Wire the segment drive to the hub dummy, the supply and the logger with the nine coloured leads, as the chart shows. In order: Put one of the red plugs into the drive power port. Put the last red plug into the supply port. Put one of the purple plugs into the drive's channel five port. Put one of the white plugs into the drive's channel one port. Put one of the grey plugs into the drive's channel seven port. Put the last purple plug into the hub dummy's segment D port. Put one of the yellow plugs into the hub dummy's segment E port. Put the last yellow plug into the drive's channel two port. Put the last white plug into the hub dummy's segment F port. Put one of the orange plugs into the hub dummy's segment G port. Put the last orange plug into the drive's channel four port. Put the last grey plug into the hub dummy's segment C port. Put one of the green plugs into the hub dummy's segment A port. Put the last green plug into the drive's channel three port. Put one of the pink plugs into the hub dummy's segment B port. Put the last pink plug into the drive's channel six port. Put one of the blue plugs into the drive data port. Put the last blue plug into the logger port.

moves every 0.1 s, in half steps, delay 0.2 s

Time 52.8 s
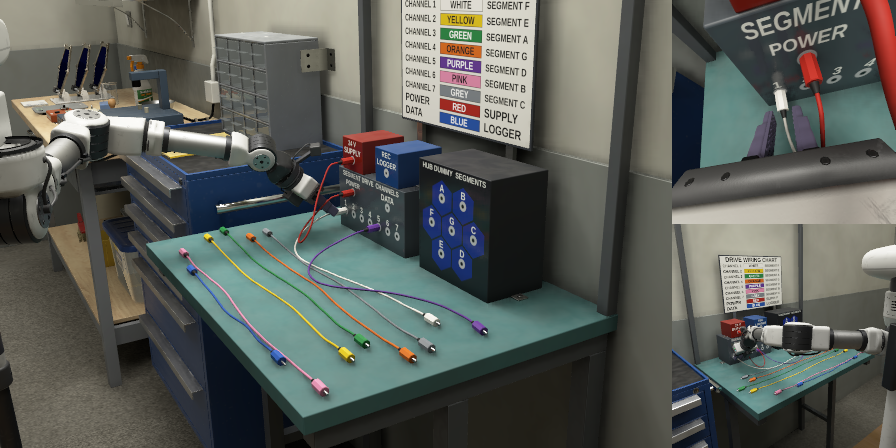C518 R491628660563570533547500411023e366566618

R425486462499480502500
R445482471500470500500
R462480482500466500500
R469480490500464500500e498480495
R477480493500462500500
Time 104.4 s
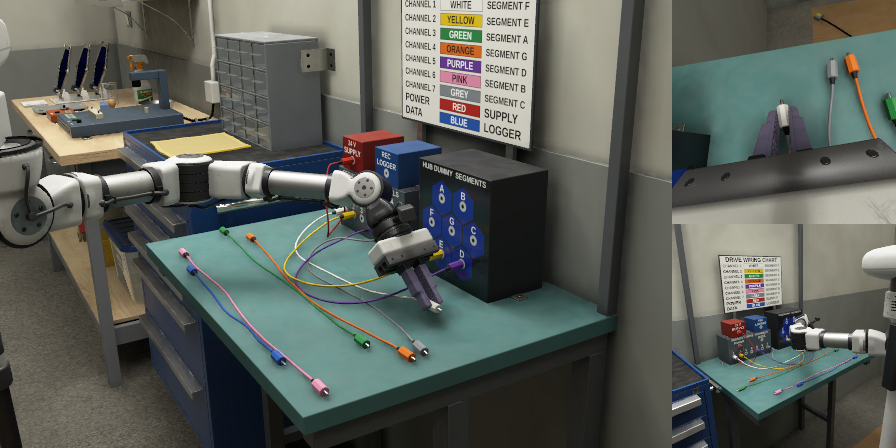C518 R537630534542571443420500440014e428587597

R491466533498464499500
R487472536498464499500
R485478540500464500500
R484480541500466500500
R486482542500466500500
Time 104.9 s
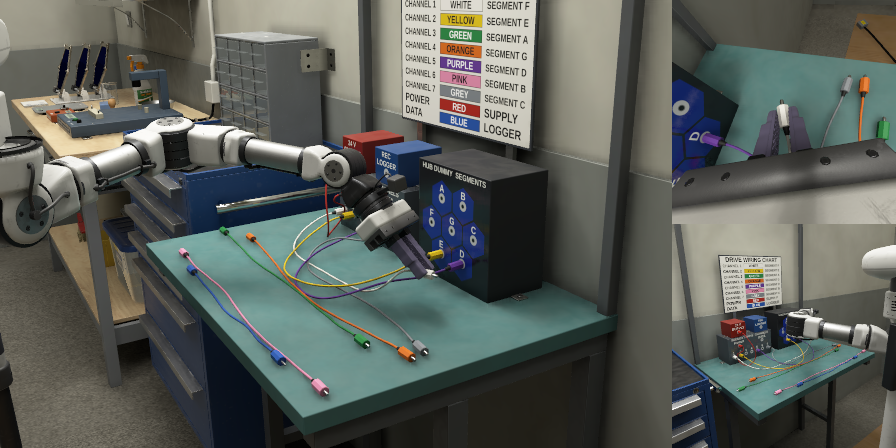C518 R535619542558571460444500417014e420571603

R485484544500464500500
R483484545500462500500
R484486548500462500500e475460501
R484488548500464500500e480486506
R486488547500464500500e483496507
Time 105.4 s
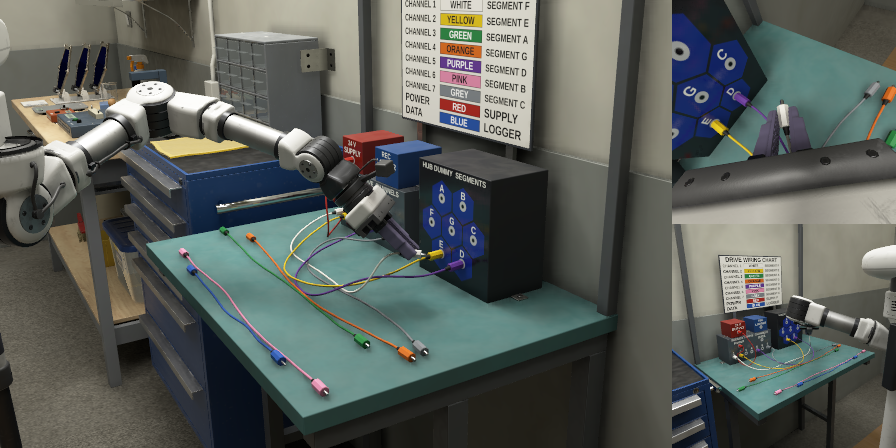C518 R531614555569571484477500403014e411553604

R486488547500464500500e488504507
R488490548500464500500e491514509
R492492549500464500500e495510506
R494494548500464500500
R499494548500464500500
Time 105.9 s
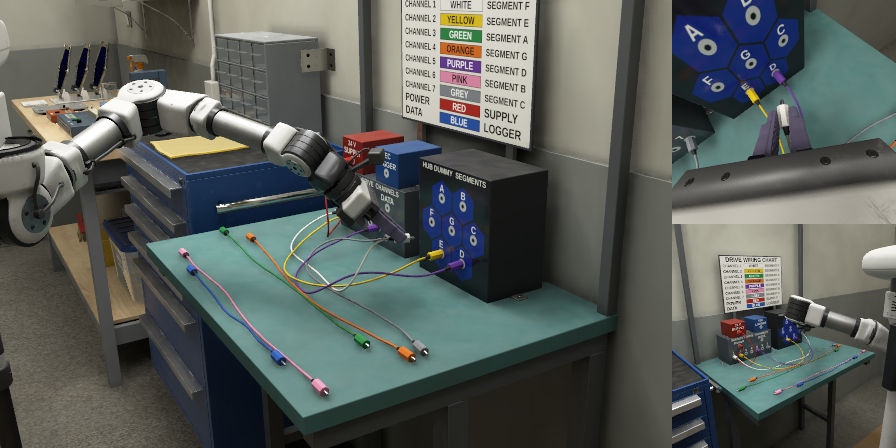C518 R527611568571571507510500400014e408554606

R505498549500464500500
R519504549500466500500
R528510547500470500500
R528512538500476500500
R523508527500484500500
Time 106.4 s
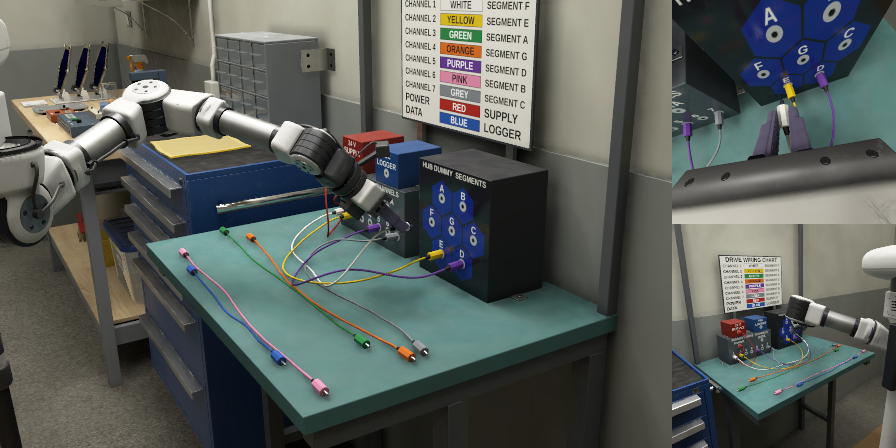C518 R530612581565571528540500408014e412554604

R514502513500492500500
hold
hold
hold
R510500507501498498500
R521500512502498496500
